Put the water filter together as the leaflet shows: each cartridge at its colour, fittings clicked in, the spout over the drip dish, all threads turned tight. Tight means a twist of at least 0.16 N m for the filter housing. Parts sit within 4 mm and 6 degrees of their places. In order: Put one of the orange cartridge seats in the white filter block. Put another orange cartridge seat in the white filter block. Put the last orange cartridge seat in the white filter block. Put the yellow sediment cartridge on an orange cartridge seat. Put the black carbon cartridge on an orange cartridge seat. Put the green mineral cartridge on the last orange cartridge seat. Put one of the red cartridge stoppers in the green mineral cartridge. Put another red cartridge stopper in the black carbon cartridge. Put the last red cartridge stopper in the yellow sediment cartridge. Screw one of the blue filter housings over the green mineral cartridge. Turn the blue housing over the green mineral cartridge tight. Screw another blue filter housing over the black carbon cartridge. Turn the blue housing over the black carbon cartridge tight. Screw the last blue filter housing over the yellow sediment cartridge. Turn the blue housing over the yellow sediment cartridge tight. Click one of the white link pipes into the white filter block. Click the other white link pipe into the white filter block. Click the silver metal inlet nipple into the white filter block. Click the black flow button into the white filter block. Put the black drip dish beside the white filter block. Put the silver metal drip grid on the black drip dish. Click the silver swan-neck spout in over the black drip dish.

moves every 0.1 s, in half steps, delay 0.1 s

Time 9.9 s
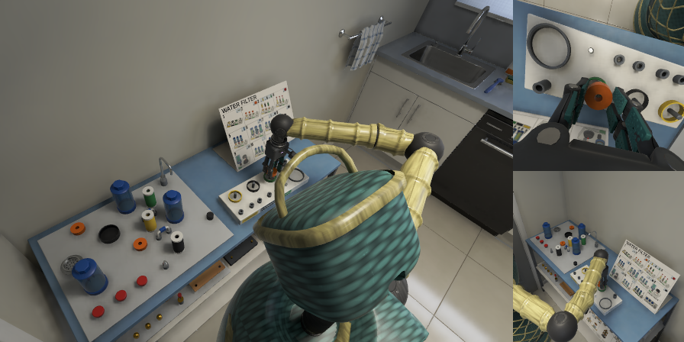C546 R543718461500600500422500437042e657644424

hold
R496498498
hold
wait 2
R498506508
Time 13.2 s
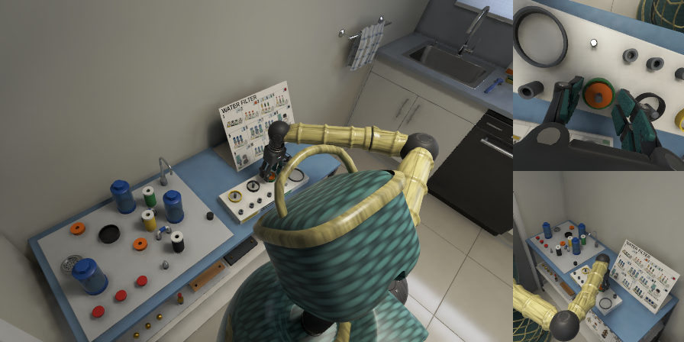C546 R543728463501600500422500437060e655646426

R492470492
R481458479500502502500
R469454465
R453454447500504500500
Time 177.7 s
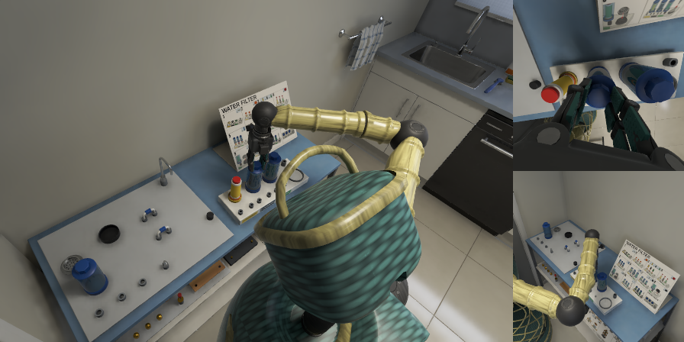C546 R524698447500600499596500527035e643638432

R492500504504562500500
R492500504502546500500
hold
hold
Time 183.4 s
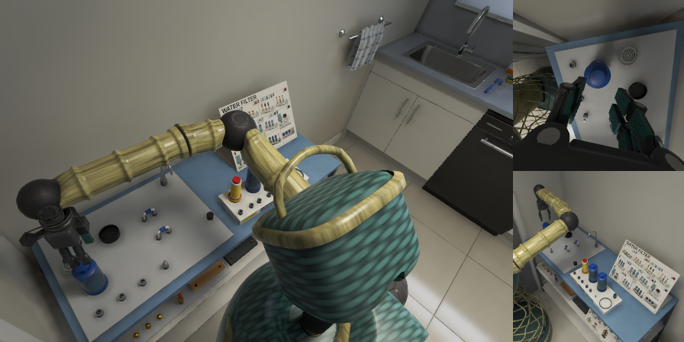C546 R401690343501600500471500596051e501630411

R492516494
R498508498
R500504500
R500502500
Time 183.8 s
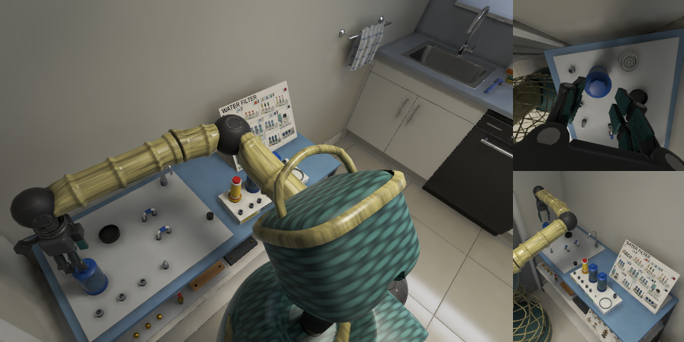C546 R398694341500600500470500595051e498632409

hold
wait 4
R502500500
hold
hold
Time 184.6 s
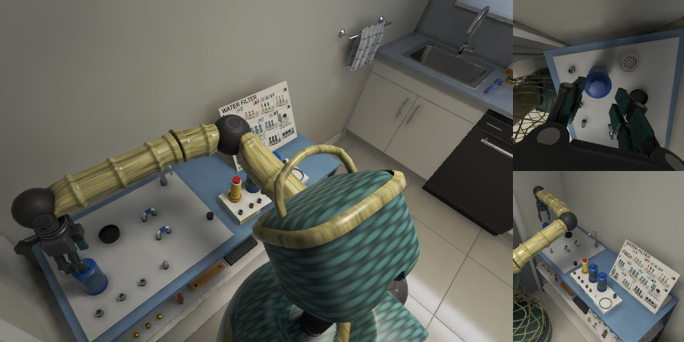C546 R399694341500600500470500595051e499632409

hold
R500510500
R502522498500502500500
R502528496
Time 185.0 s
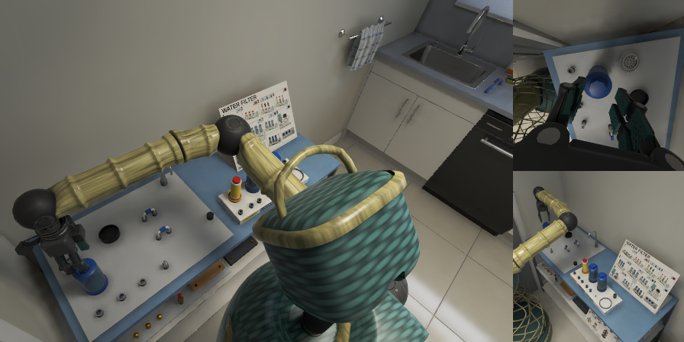C546 R399695341500600500470500595051e499633409

R500526496
R500524498
R500524500
R500522500
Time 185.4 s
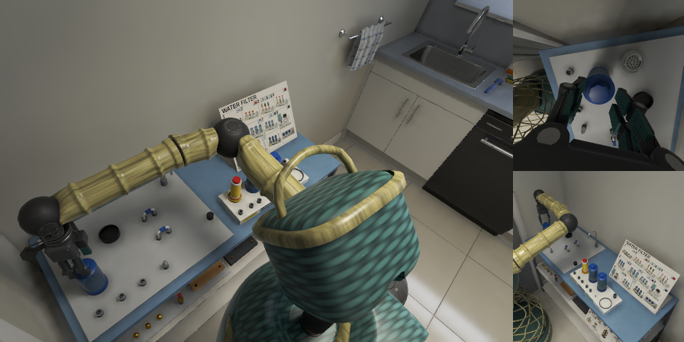C546 R399701341500600500471500596051e498635410

R500518500
R500510500
R500506500
hold
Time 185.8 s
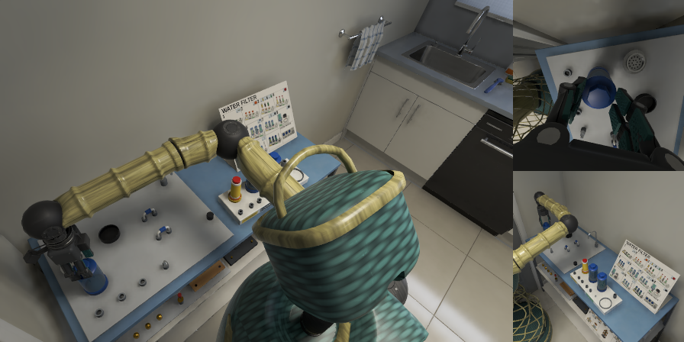C546 R399705341500600500471500596051e498637410

R500500500500500500470
hold
hold
hold
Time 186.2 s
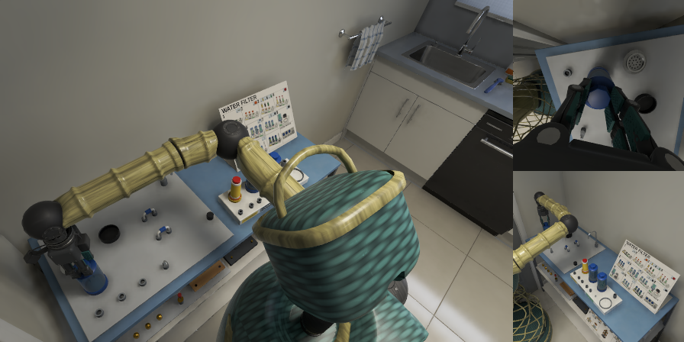C546 R399705341500600500471500596035e498638410

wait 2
R502486500
R502472500
R508456504500494500500
R516446512500486500500
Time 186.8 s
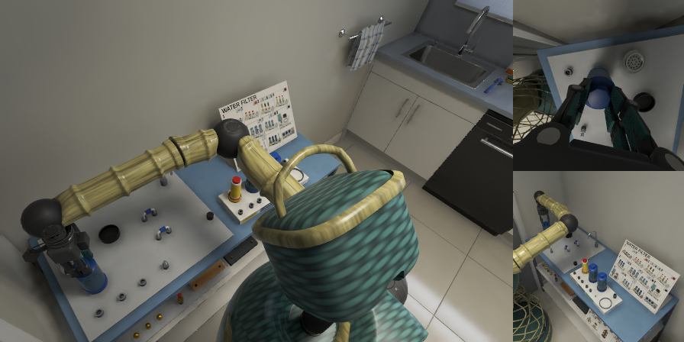C546 R399702341500600500471500596035e498636410

R531440527500476500500
R545438539500468500500e547482535
R555444547500464500500
R561456552500464498500
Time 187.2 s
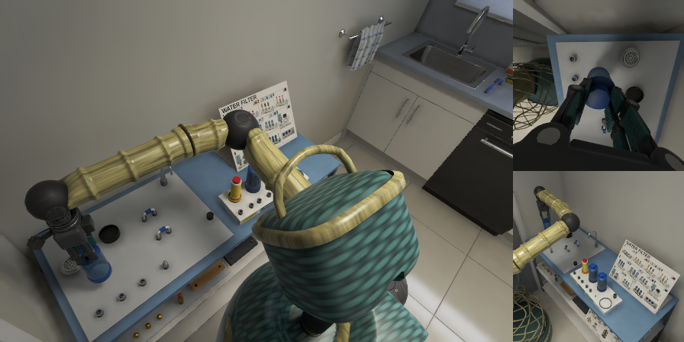C546 R405689347499600500455500589035e506631415

R563464554500464498500
R565470554500464498500
R569476556500466498500
R568478558500466498500e573508542
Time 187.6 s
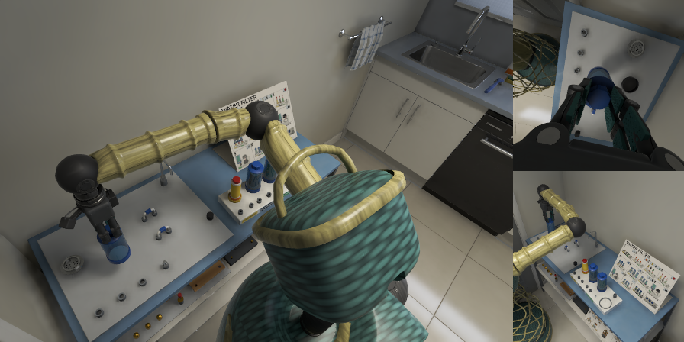C546 R419681358499600500432499573035e520628425

R568480560500464498500e573514540
R568484560500464498500
R568484558500464498500
R568482558500464498500
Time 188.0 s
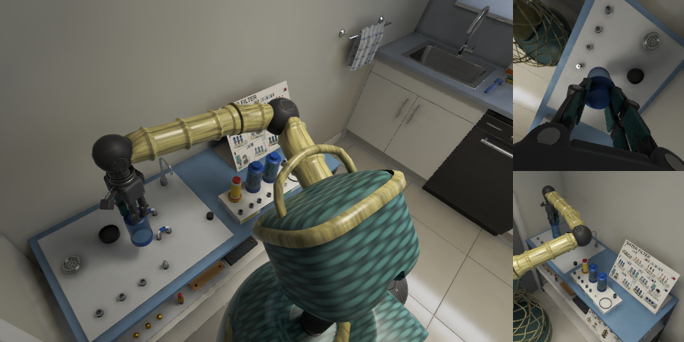C546 R434676371499600500415499552035e537630434

R568482558500464498500e579512528
R568484558500466498500e579516526
R568484560500466498500e583506522
R568484558500464498500e590474512
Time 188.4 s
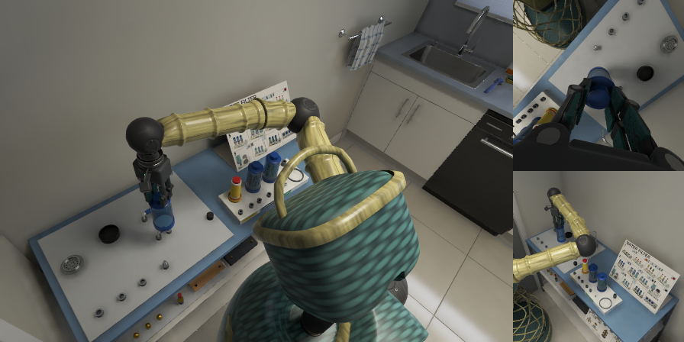C546 R449673384499600500404499528035e555633440

R569482556500464498500e590472508
R568480558500464500500
R568482560500464500500
R566484558500466498500e586480498
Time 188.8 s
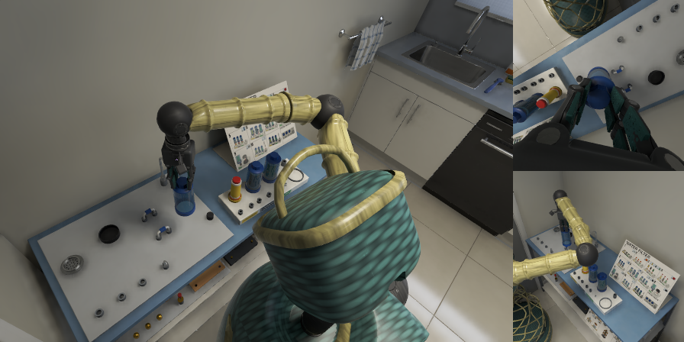C546 R464669397499600500400499500035e575630443

R567484556500466498500e586476494
R567480556500464498500
R568484558500464498500
R568486560500466498500e584488488
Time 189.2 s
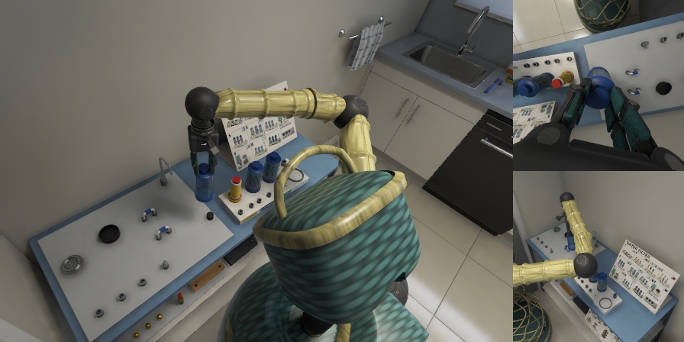C546 R479665410500600500404500473035e594628443

R566486558500466500500e582486484
R565486556502466500500e576500486
R559494552502470498500e562512490
R551500545500474498500e556502487
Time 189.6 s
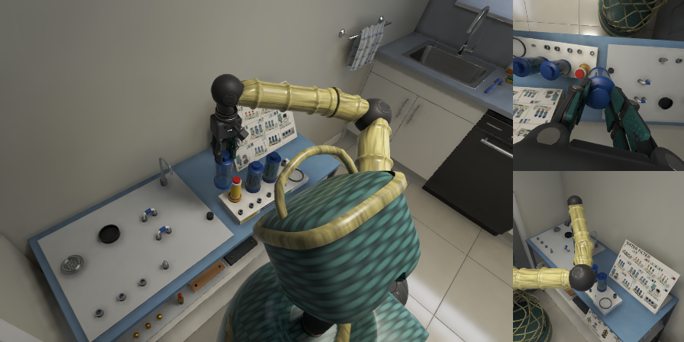C546 R494662423499600500414499449035e612627440

R539504533500482500500e546484483
R527504521
R516508512
R508510508
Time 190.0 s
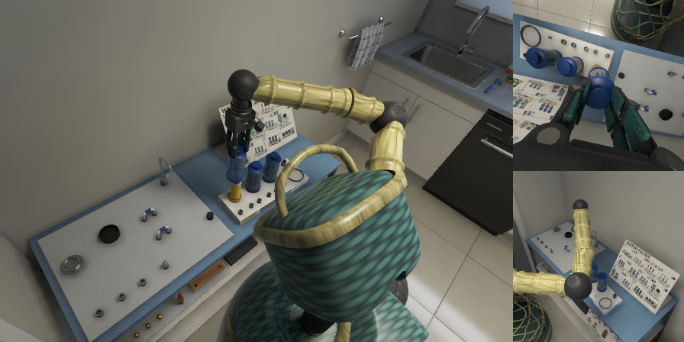C546 R503663431500600500422499437035e623627437

R502508502
hold
hold
hold
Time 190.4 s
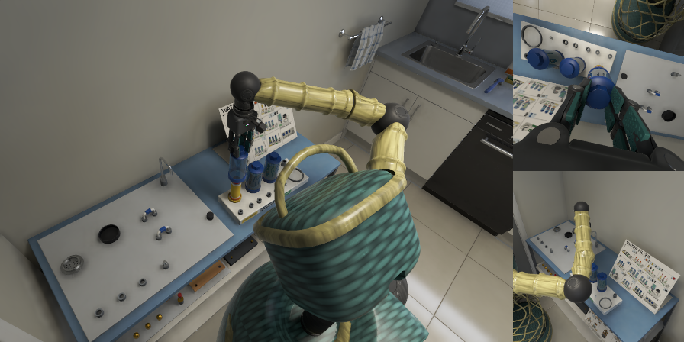C546 R505665432500600500422500438035e624628437

R500500500500498500500
hold
hold
hold
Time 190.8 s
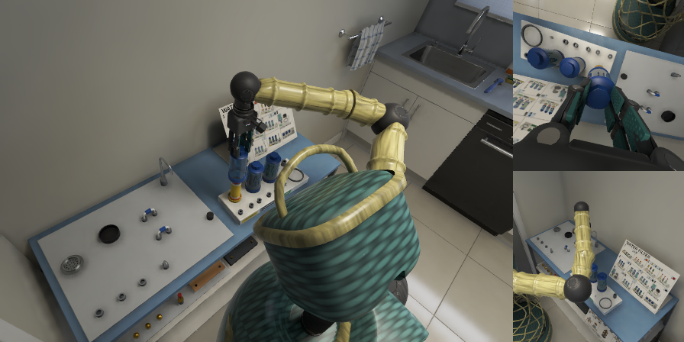C546 R505665433500600500422500437035e624628437

hold
hold
R498498498
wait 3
R498508500500490500500
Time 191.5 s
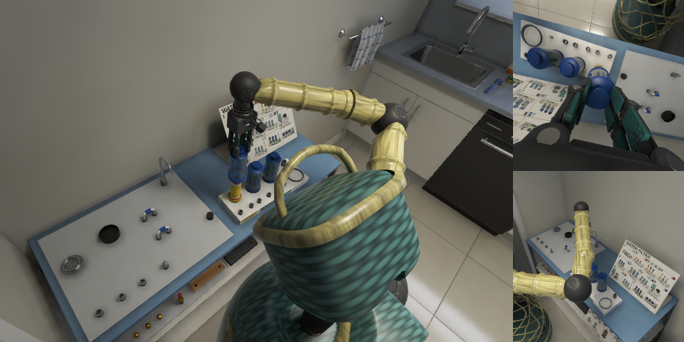C546 R505665432500600500422500437035e624628437

R496520498500478500500
R496530498500474498500
R498534498500474500500
R500538500500474500500
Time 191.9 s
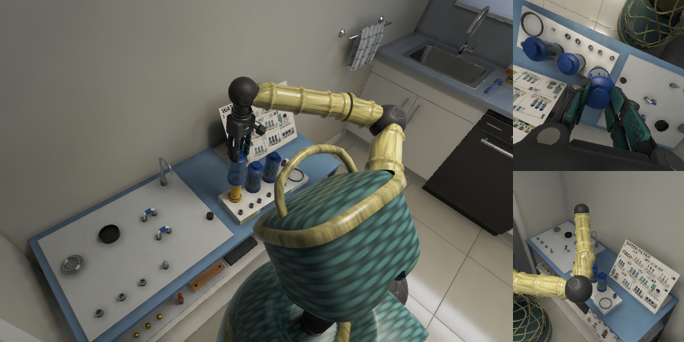C546 R504670432500600500433500426035e623630438

R500542500500476500500
R500546500500476500500
R500544498500474500500
R500540498500474500500
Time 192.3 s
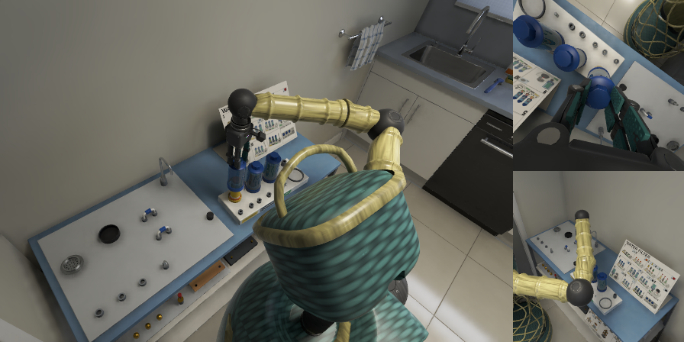C546 R504680432500600500449500414035e624635439

R500538500500474500500e502528504
R498536500500474500500
R498534498500474500500
R500528498500474500500
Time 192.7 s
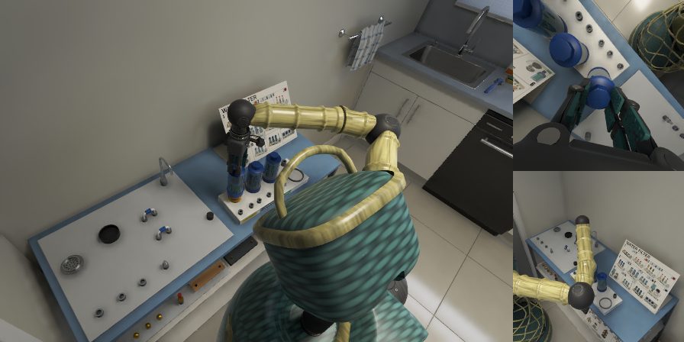C546 R504688432500600500467500405035e624640440

R500526498500478500500
R500522500500486500500
R500518500
R500512498
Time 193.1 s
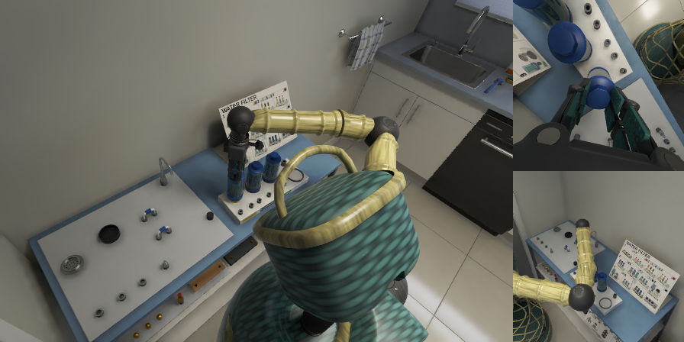C546 R504694432500600500481500402035e625643440

R498506498
R498502498
hold
hold
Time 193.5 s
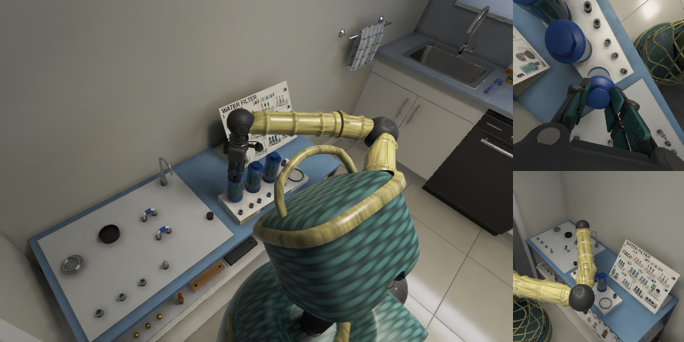C546 R504696432501600500481500402035e624644440

hold
R498498498500544502500e500504500
R498500498500588502500
R498500498500602502500
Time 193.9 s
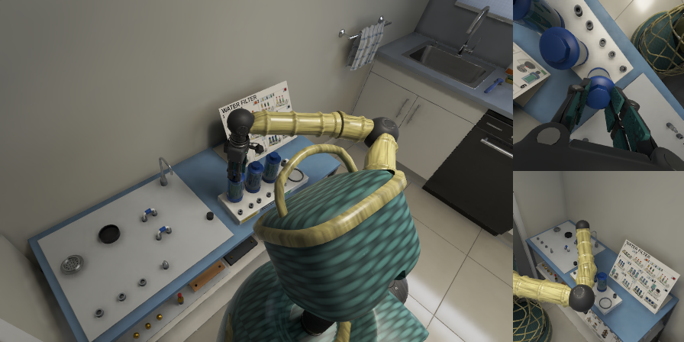C546 R504696432501600500467500405035e625644440

R496502498500604500500e502490498
R496502498500602500500
R496502498500602500500e500494500
R496502498500604500500
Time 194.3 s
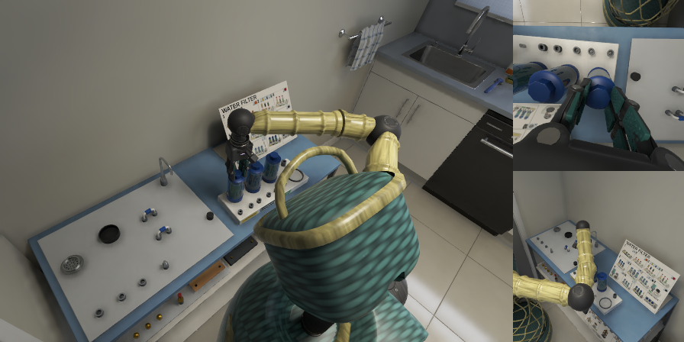C546 R505696432500600500407500464035e625641439

R496502496500604500500
R494502496502604500500e498492500
R494502496500604500500
R494502498500604502500
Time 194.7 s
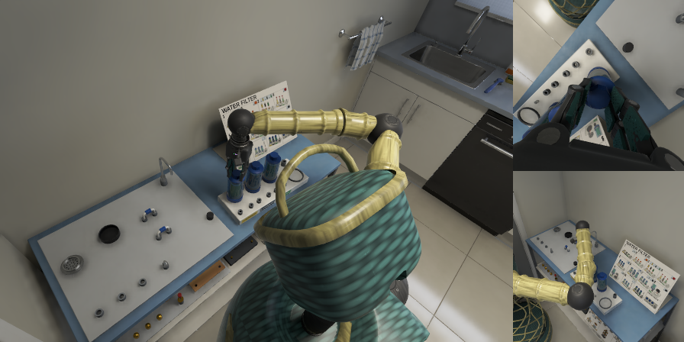C546 R505696432500600500409500541035e625639439

R494502498500604502500e498490498
R494502498500604502500
R492502498500604502500e496496500
R492502498500602502500e494496500
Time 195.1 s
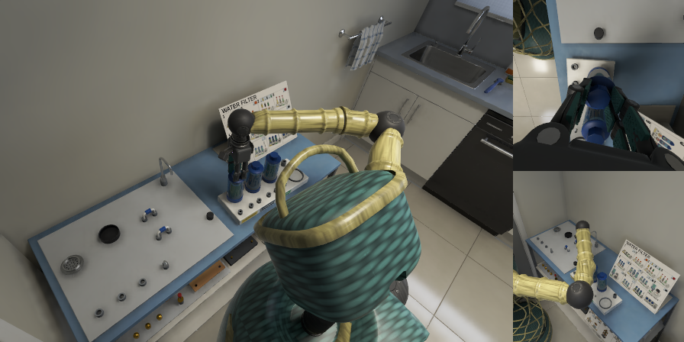C546 R505696432500600500465500594035e625637439

R492502498502602502500e500488498
R492502498502604502500e498488498
R492502500502606502500e498490498
R492502500502604500500e496490500
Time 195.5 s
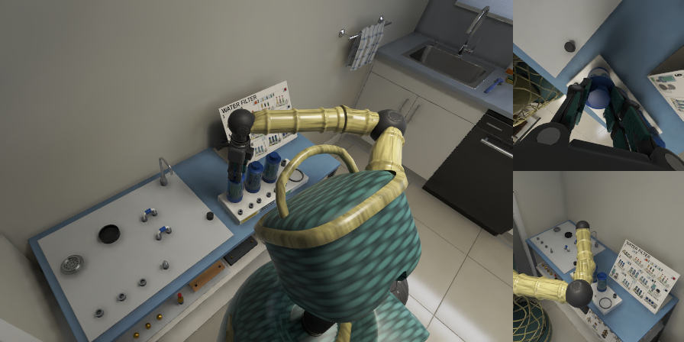C546 R505696432500600499542500591035e625635438

R492502500502602500500
R492502500502604500500
R494502500502604500500
R494502500502604500500e496488498
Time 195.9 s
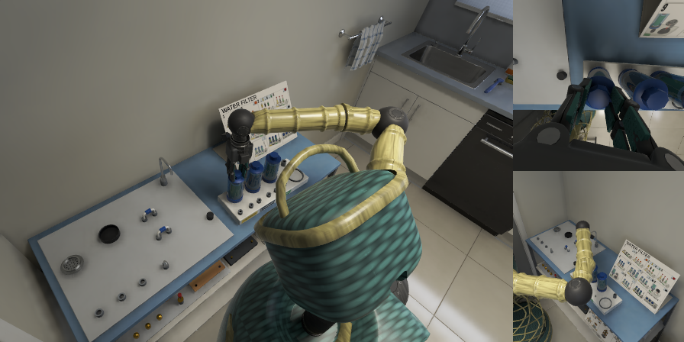C546 R505696432500600499594500534035e625632438

R494502500502604500500
R494502500502602498515
R494502500502570498500e494492500
R496502500500528500500
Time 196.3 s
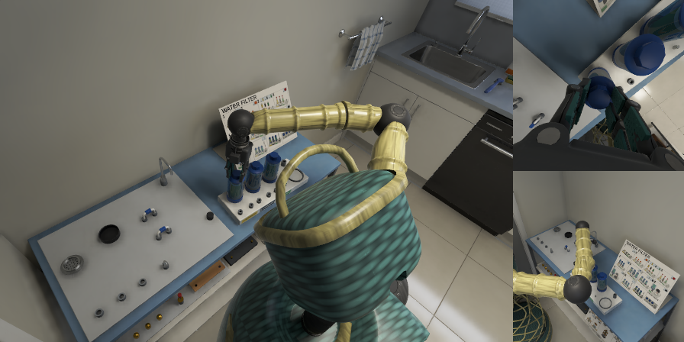C546 R504696432500600500592500462045e625628437

hold
R500498500500496500500
R498498498500464500500
R498496498500424500500
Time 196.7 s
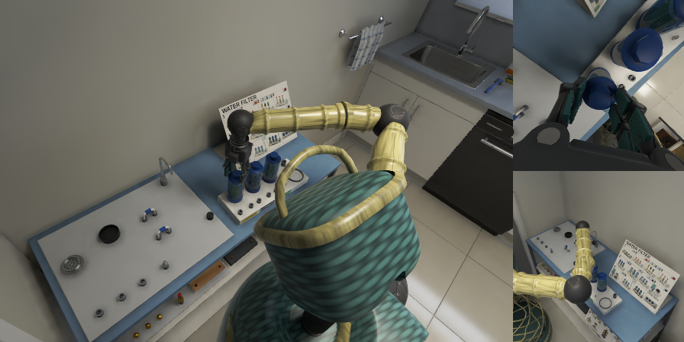C546 R504697432500600500592500461050e625629437

R500496500500402500500e498514504
R500498500500398500500
R500502500500396500500
R500500500500398500500e502514502
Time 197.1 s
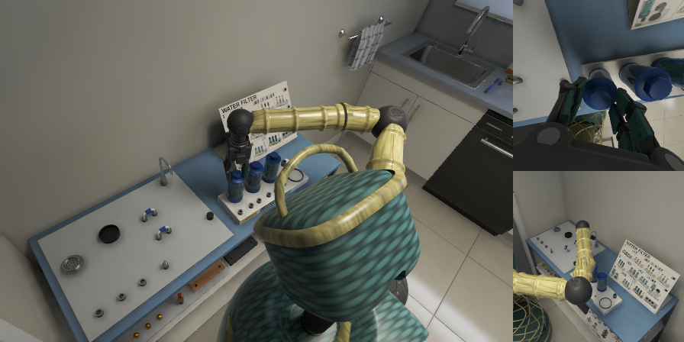C546 R504696432500600500597500523050e625631438

R500500500500398500500
R500500500500398500500e498518504
R500498500500398500500
R500500498500398500500
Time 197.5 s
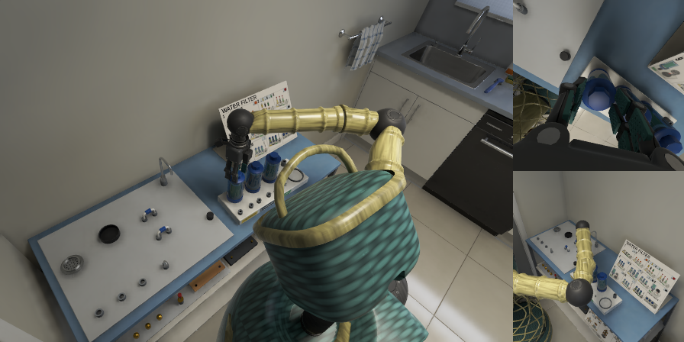C546 R504696432500600500544500590050e625634438

R500500498500398500500e500514502
R498500500500398500500
R498500500500396500500
R500500500500398500500e502512502
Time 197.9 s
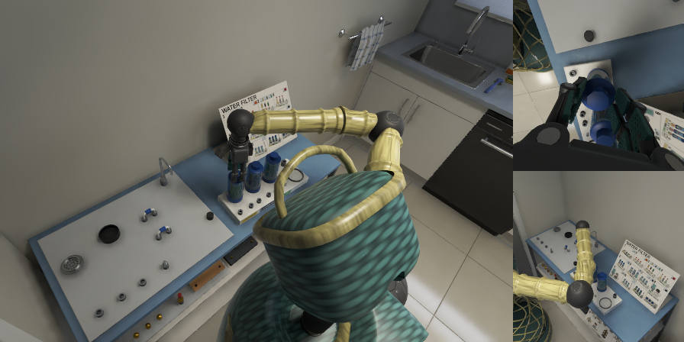C546 R504696432500600500467500594050e625636439

R500500498500398500500
R500500500500398500500e500512502
R500500500500398500500
R500500500500396500500e498514502
